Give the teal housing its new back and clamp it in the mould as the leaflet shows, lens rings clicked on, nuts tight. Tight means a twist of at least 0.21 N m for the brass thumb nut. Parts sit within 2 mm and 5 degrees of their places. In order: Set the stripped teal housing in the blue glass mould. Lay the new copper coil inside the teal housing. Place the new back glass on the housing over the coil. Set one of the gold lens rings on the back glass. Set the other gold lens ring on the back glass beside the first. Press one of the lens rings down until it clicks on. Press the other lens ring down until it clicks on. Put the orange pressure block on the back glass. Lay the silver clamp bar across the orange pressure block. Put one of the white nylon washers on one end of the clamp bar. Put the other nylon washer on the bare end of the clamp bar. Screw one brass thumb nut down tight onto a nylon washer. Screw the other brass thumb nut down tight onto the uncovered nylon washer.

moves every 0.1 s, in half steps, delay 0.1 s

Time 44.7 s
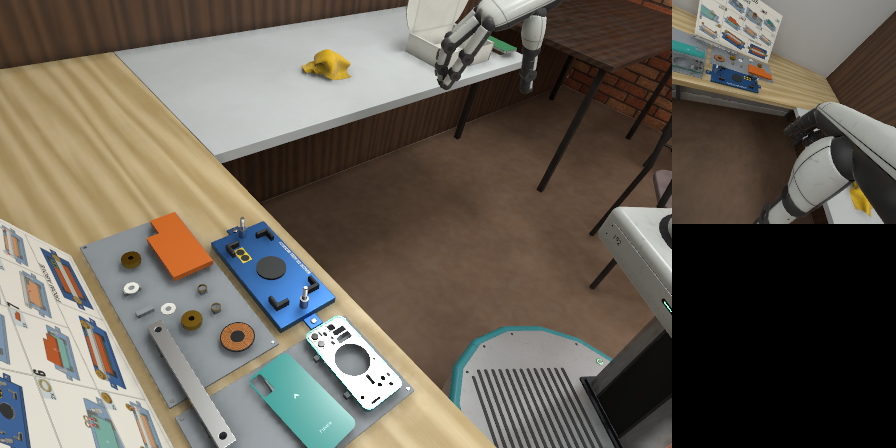C542 R582585460500600500400500491136t521485675i530648677m506649678r482650673l460647646e674483392

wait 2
Ri501500500m501500500r500485502l500497502
Ri503500500m502500500r501441491l502469509
Ri503500500m503500500r502417458l509424494
Rr503431425l510414454
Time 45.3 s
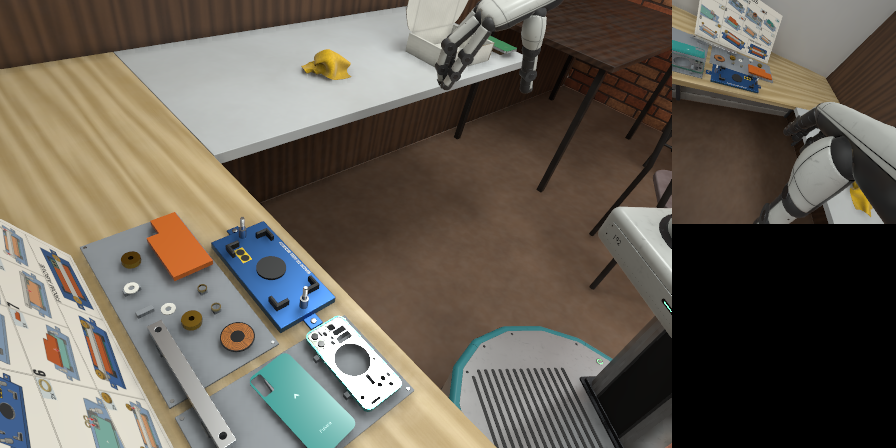C542 R582585460500600500400500491136t521485675i532648677m507649678r483607670l462626654e674483392

Rr502469435l506446436
Rl501487452
Rr501500492l499502479
Ri501500500r501500497l501500495
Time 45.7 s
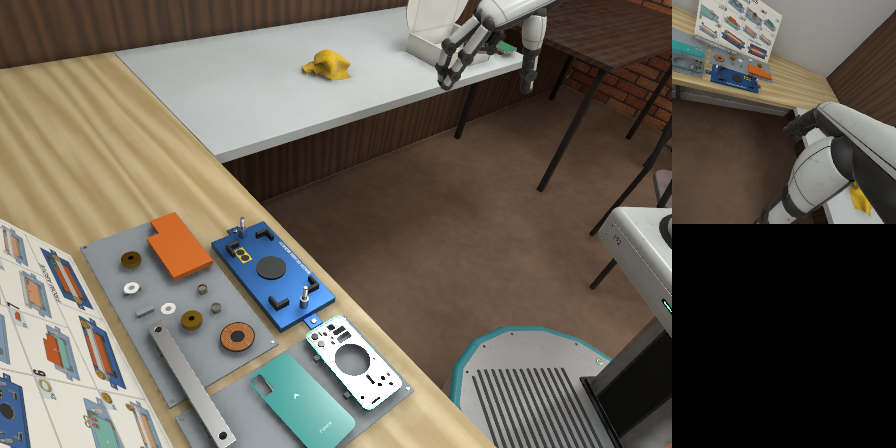C542 R582585460500600500400500491136t521484675i533648677m509649678r485557596l469555591e674483392

Rl501500497 B501498502
Rl501500497 B505493506
R500500500l501501498 B510485513
Rl501501498 B515477519
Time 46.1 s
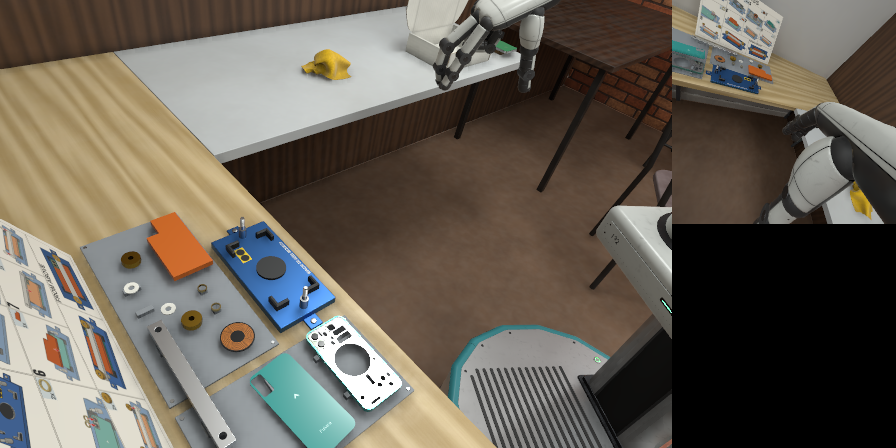C542 R580584460499600500401499490136t521484675i534648677m509649678r486557594l469555586e673483393

B519470525
B523464531
B527459536
B531454541
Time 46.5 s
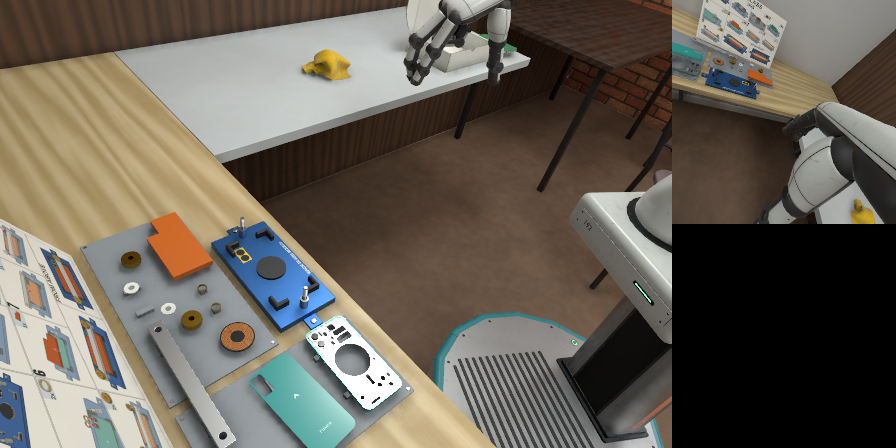C542 R564584463499600500402500481136t521484675i534648677m509649678r486557594l470556584e664483403

B534450544
B537446548
B539444549
B540442551
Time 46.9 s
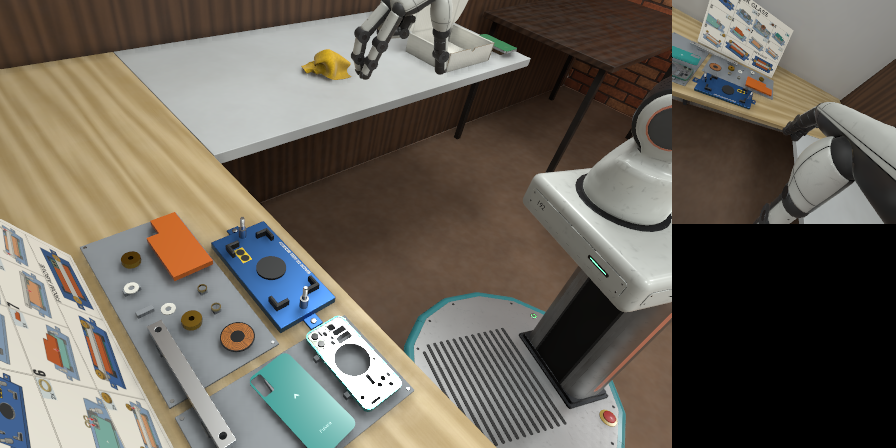C542 R542585466500600500405500470136t521484675i534648677m509649678r486557594l470556584e646483419

B539442551
B539442551
B538445549
B537447547
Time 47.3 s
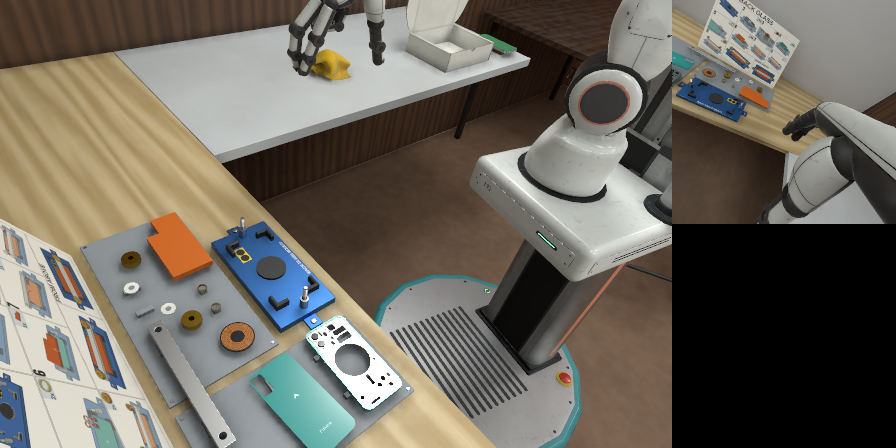C542 R508585465500600500411500454136t521484675i534648677m509649678r486557594l470556584e622483435

B535449545
B531454540
B527459536
B523464531
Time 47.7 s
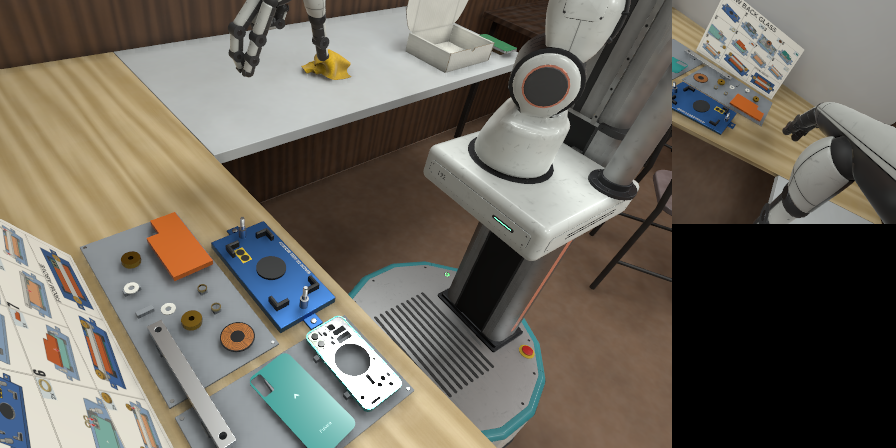C542 R483585460500600500418500443136t521484675i534648677m509649678r486557594l470556584e599483446

B519471526
B515478520
B510485513
B505492506
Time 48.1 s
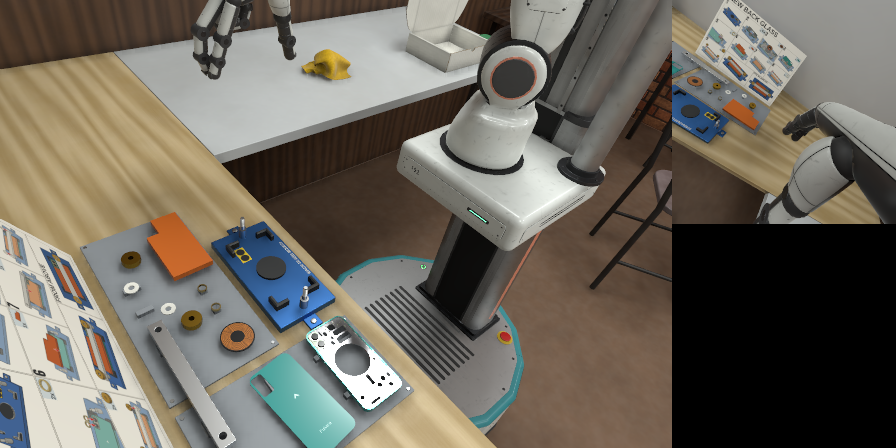C542 R470585455500600500422500437136t521484675i534648677m509649678r486557594l470556584e585483450

hold
hold
hold
hold
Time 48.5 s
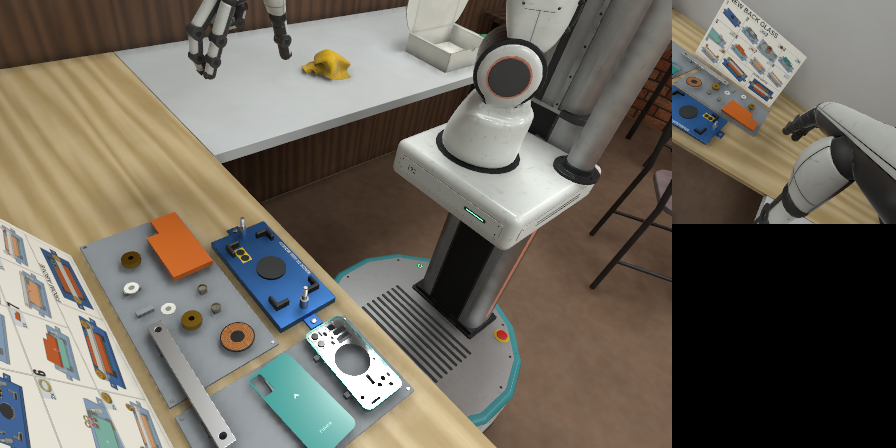C542 R469585455500600500423500437136t521484675i534648677m509649678r486557594l470556584e583483451

R501498496
R503496482
R504492463
R506488440
R508486424
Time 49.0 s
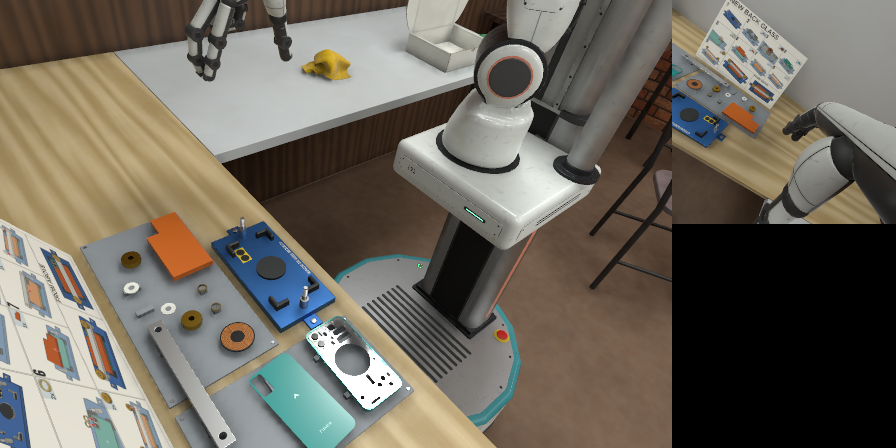C542 R470584451500600500423500437136t521484675i534648677m509649678r486557594l470556584e585483450

R511484412
R510482407
R511482406
R511482406
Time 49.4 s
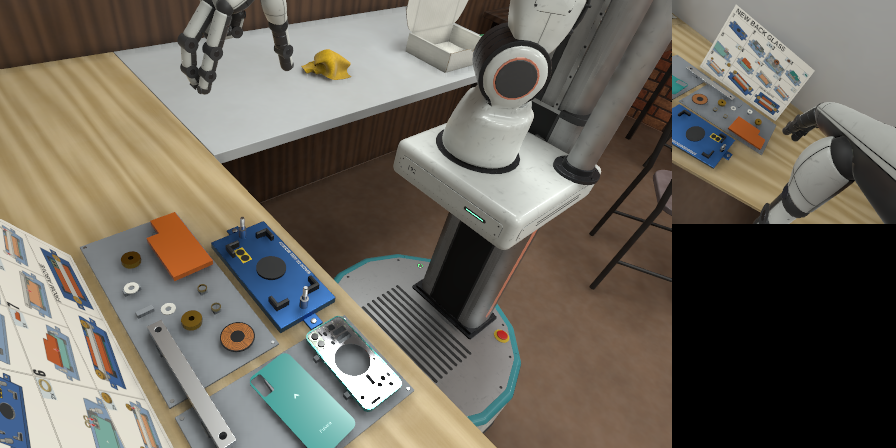C542 R471581433500600501422501437136t521484675i534648677m509649678r486557594l470556584e591483450

R510482407
R510482407
R510482407
R510482407
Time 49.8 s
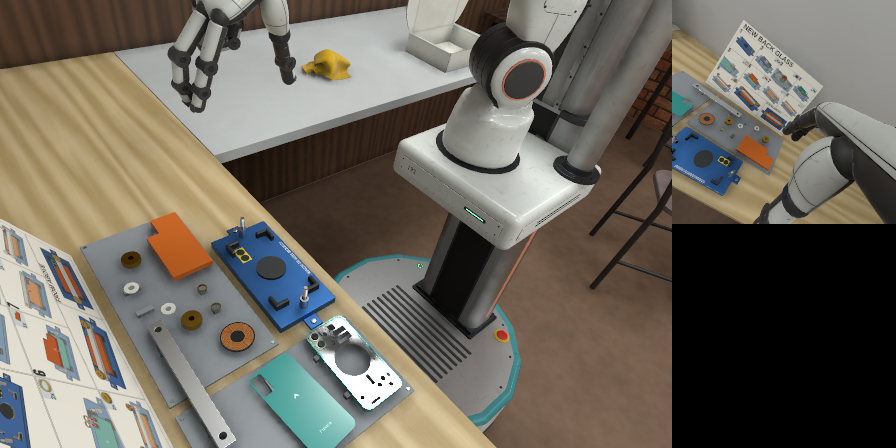C542 R474577412500600501422501437136t521484675i534648677m509649678r486557594l470556584e594484451

R508484417
R506488434
R505490448
R504492461
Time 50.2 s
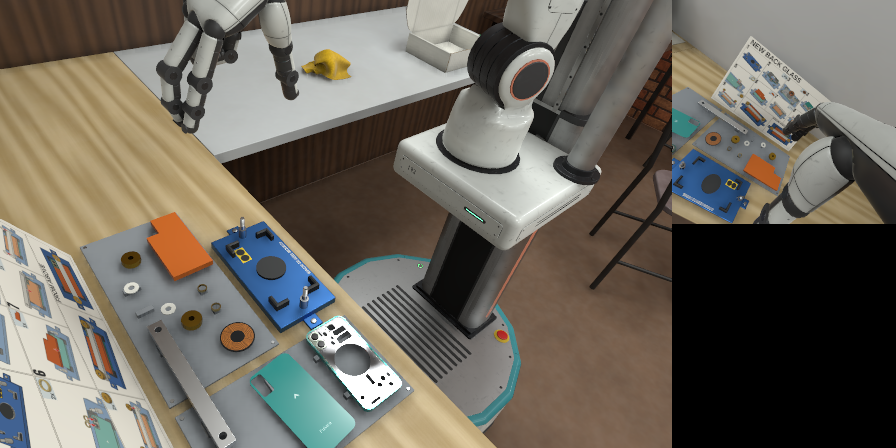C542 R475574395500600501422501437136t521484675i534648677m509649678r486557594l470556584e592483452

R504496480
hold
R499498502498502499500
R499498502
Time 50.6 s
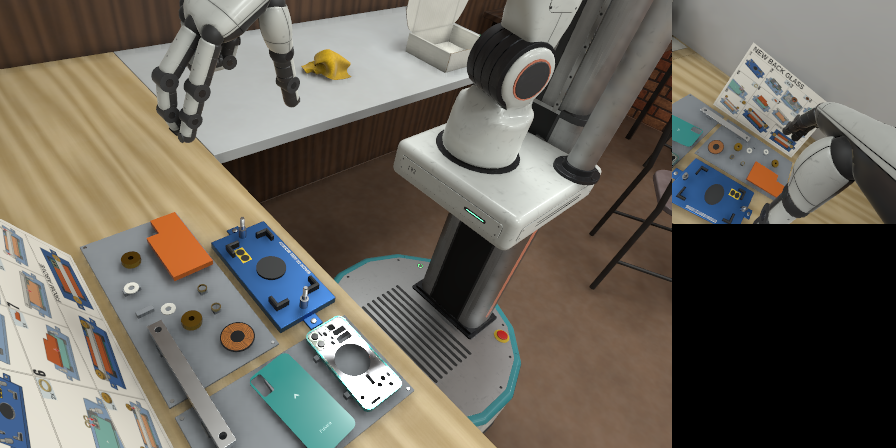C542 R476573389500600500423500437136t521484675i534648677m509649678r486557594l470556584e591483452

R500500500500500500500
R502500501
R501504503
R501514503e502516501
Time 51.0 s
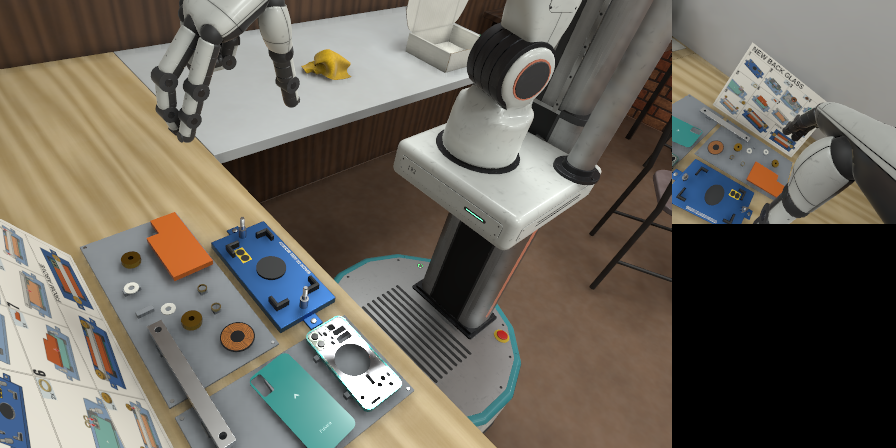C542 R476573389500600500422500437136t521484675i534648677m509649678r486557594l470556584e591483452

R500526500e500530500
R500536500e500540500
R500542500e500540500
R501552503e498542499
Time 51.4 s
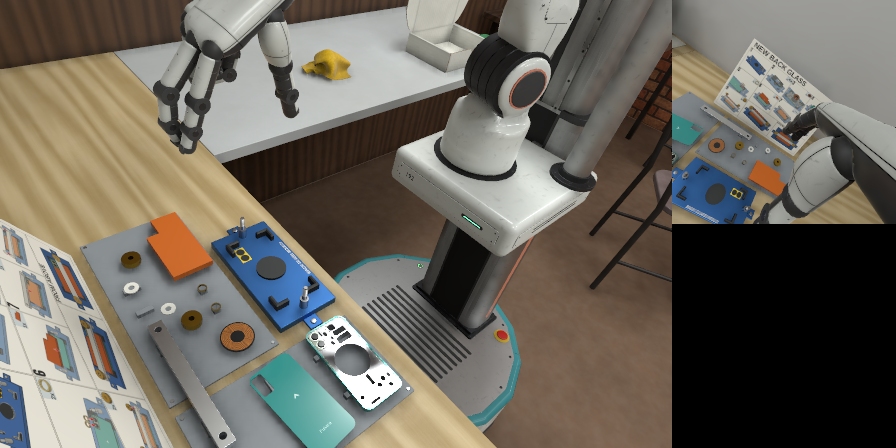C542 R476579389500600500422500437136t521484675i534648677m509649678r486557594l470556584e591489452

R502550501e498542499
R500542500e500540500
R500538500e500540500
R501538503e502542501
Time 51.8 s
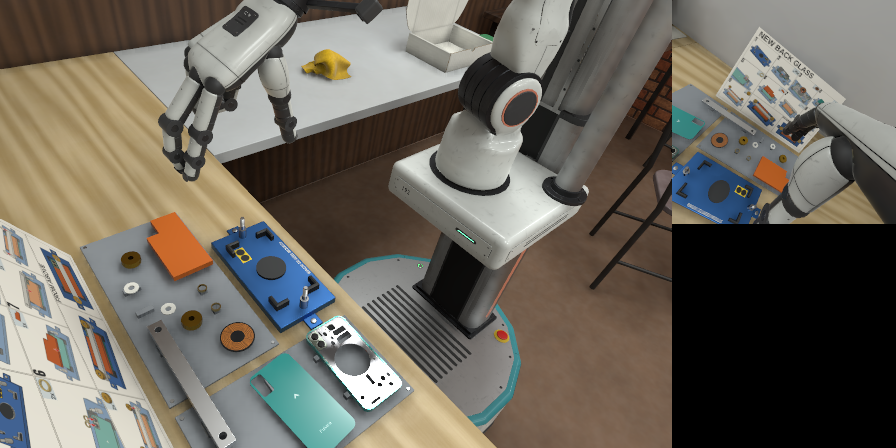C542 R476589389500600500422500437136t521484675i534648677m509649678r486557594l470556584e590498452

R501538503e502542501
R502540501e500542500
R500538500e500540500
R500540500e500540500
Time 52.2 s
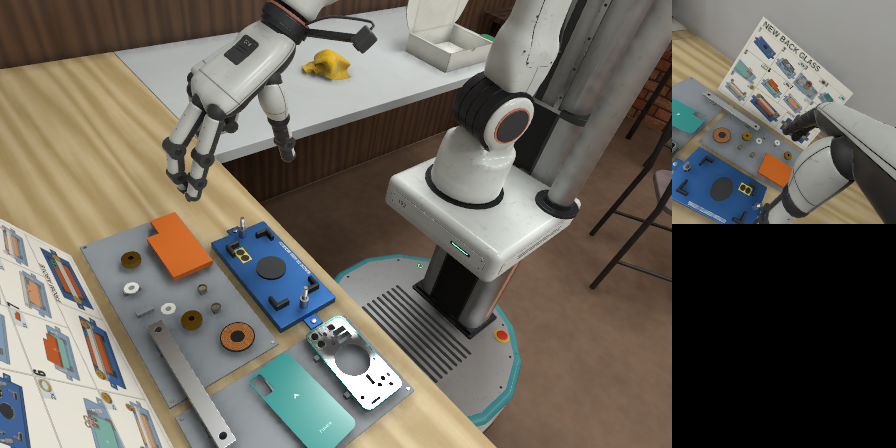C542 R476597389500600500422500437136t521484675i534648677m509649678r486557594l470556584e590507452

R499540502e500540500
R502542501e500542500
R502538501e502542501
R500540500e500542500
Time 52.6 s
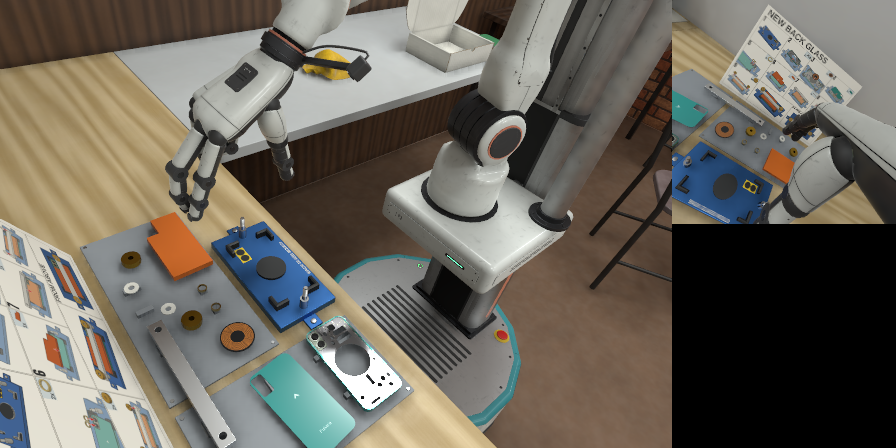C542 R476607389500600500422500437136t521484675i534648677m509649678r486557594l470556584e590516452

R499540502e500542500
R499540502e500542500
R502538501e502542501
R502536501e502542501
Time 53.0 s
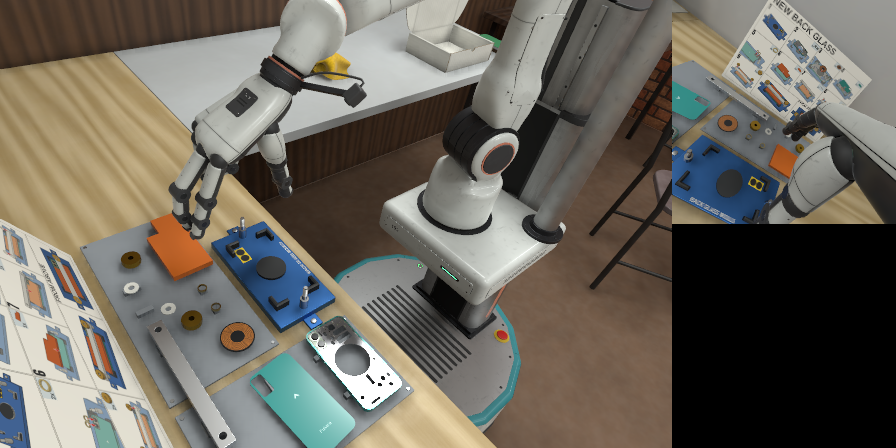C542 R476616389500600500422500437136t521484675i534648677m509649678r486557594l470556584e590525452

R502530501e504542501
R499518502e502530501
R500508500e500512500
R500502500
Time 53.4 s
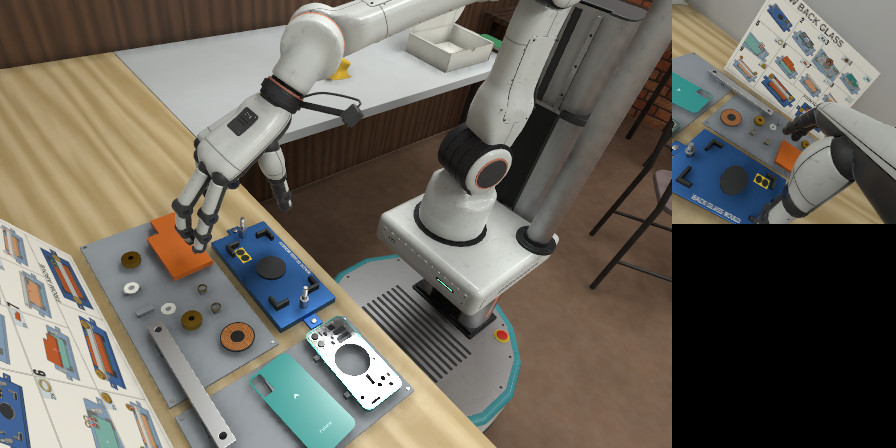C542 R476623389500600500422500437136t521484675i534648677m509649678r486557594l470556584e591533452

hold
hold
R513500488t500502501i500495501m500498500
R528500472t500507501i500489501m500492500
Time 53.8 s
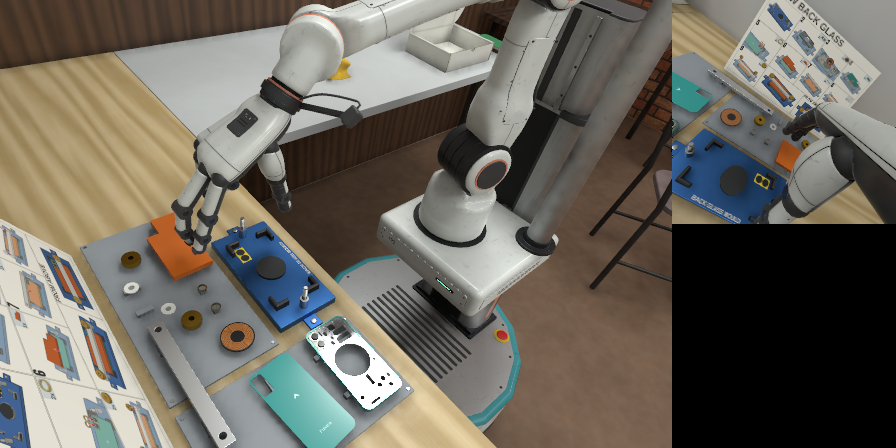C542 R476623389500600500422500437136t521484675i534648677m509649678r486557594l470556584e591533452

R545498455t500511501i500486500m500488500
R553498446t500511501i500489500m500488500
R557500441t500512500i500489500m500488500
R557500441t500511500i500487500m500488500
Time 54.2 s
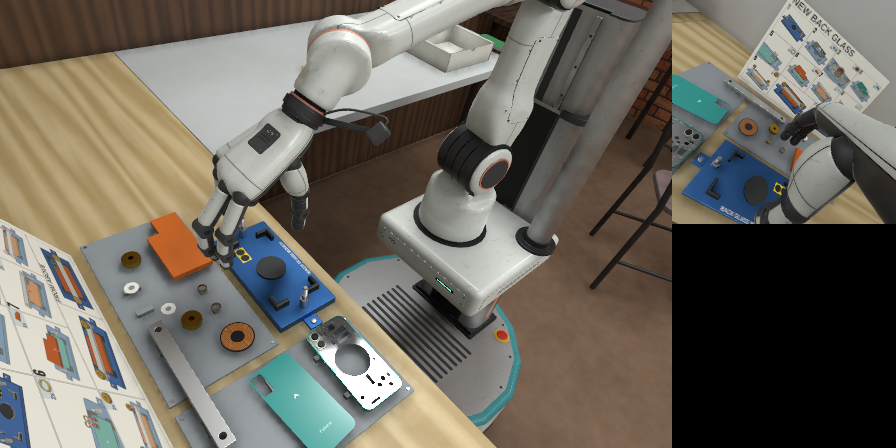C542 R486623379500600500422500437116t521497677i534632678m509636678r486557594l470556584e594534455

R559500441t500511500i500488500m500488500
R557502441t500512500i500495500m500488500
R558506439t500510500i500496500m500495500
R557508441t500503500m500495500
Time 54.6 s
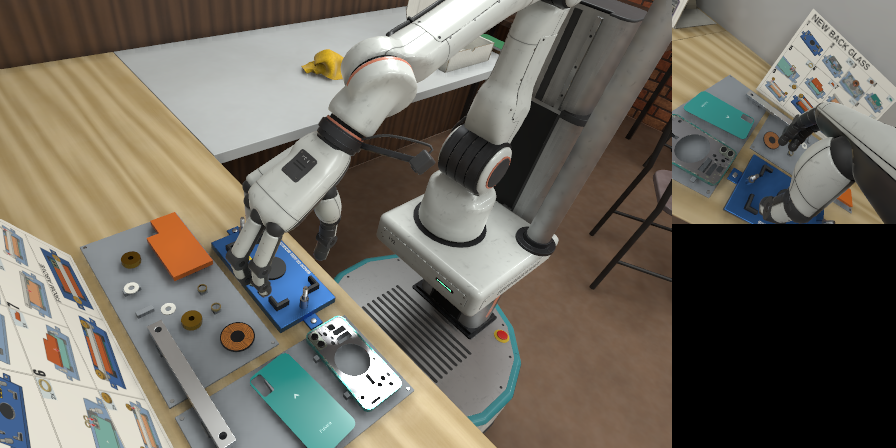C542 R497623367499600501422500437090t521510677i534619678m509622678r486557594l470556584e595534458

R557514443t500498500i500499500m500499500
R556520444t500502500i500498500m500497500r500500499l500500499
R553528446498500499500t500501500i500499500m500499500r499500500l500499500
R550534449t500502500m500499500
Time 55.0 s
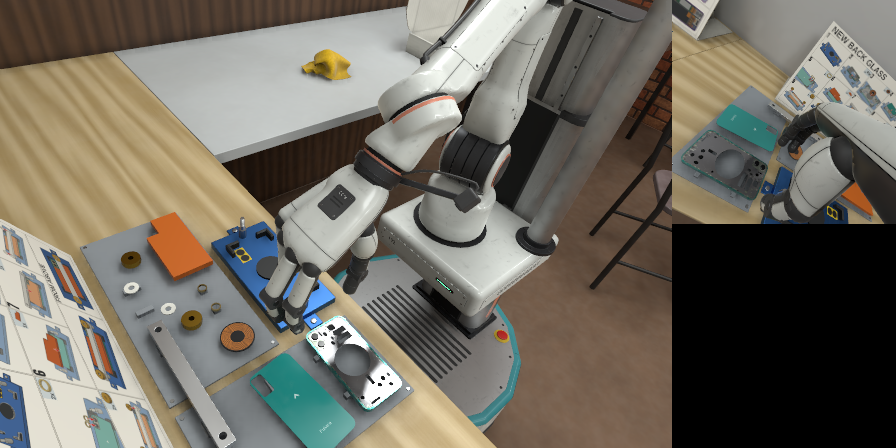C542 R511627353499600501422500438082t521514677i534617678m509618678r486557593l470556584e592534458

R542534458t500501500i500501500r500500501l500500501
R534528468
R525522475
R518516481
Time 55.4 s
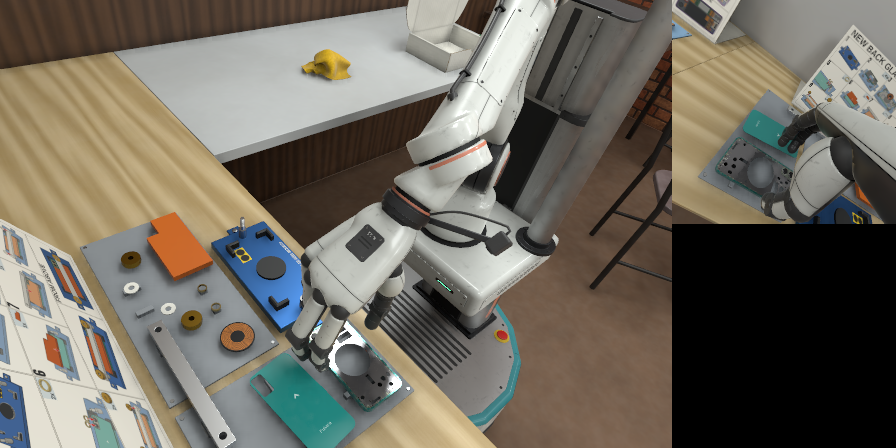C542 R518633345499600501422500438080t521515677i534617678m509617678r486557594l470555585e588533454

R510508491
hold
hold
hold
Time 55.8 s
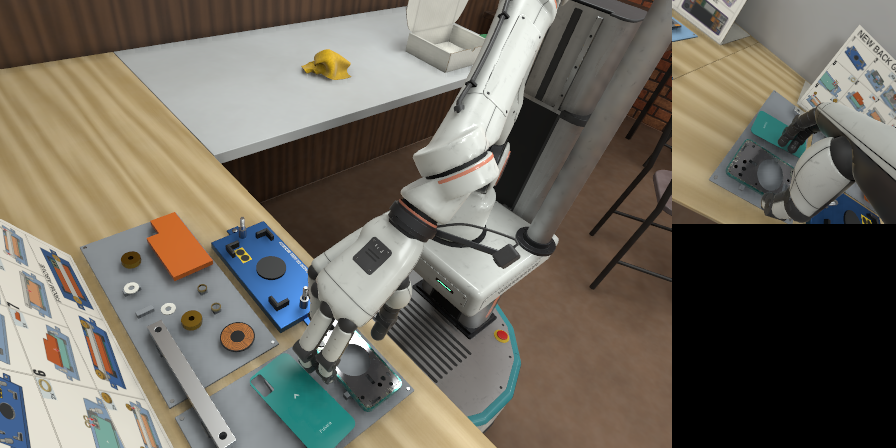C542 R521636342500600500422500438080t521515677i534617678m509617678r486557594l470555585e587533452

hold
hold
R499498502
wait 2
R501504503
R502512505
